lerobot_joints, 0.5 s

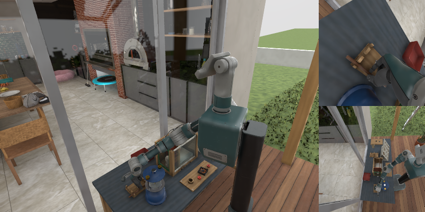R joints 49 -9 -84 40 40 -72 68, 502 110 787, -48 -6 -88, 86 -22 -45, 0, tips 15 38 124, 16 58 126, 6 44 68, -10 40 60, -21 39 54. Torso joints 859. Base. Camera -125 744 1803, 51 -75 -43, -84 -55 -5
{"j1.pos": 49.3, "j2.pos": -8.7, "j3.pos": -84.4, "j4.pos": 39.8, "j5.pos": 40.2, "j6.pos": -71.6, "j7.pos": 67.7, "grip.pos": 0, "thumb_x.pos": 15.1, "thumb_y.pos": 37.9, "thumb_z.pos": 124.3, "index_x.pos": 16.3, "index_y.pos": 58.1, "index_z.pos": 126.3, "middle_x.pos": 6.2, "middle_y.pos": 44.2, "middle_z.pos": 67.9, "ring_x.pos": -9.6, "ring_y.pos": 40.4, "ring_z.pos": 59.5, "little_x.pos": -20.8, "little_y.pos": 39.5, "little_z.pos": 53.9, "t1.pos": 858.5, "forward.pos": 0.0, "left.pos": 0.0, "turn_left.pos": 0.0}

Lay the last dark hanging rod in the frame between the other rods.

{"j1.pos": 52.7, "j2.pos": -3.5, "j3.pos": -84.5, "j4.pos": 53.2, "j5.pos": 42.4, "j6.pos": -79.6, "j7.pos": 71.7, "grip.pos": 0, "thumb_x.pos": 15.3, "thumb_y.pos": 44.1, "thumb_z.pos": 122.2, "index_x.pos": 17.2, "index_y.pos": 49.2, "index_z.pos": 123.5, "middle_x.pos": 6.3, "middle_y.pos": 44.3, "middle_z.pos": 64.0, "ring_x.pos": -10.5, "ring_y.pos": 42.1, "ring_z.pos": 57.5, "little_x.pos": -20.8, "little_y.pos": 40.6, "little_z.pos": 52.7, "t1.pos": 858.9, "forward.pos": -0.1, "left.pos": 0.0, "turn_left.pos": 0.0}
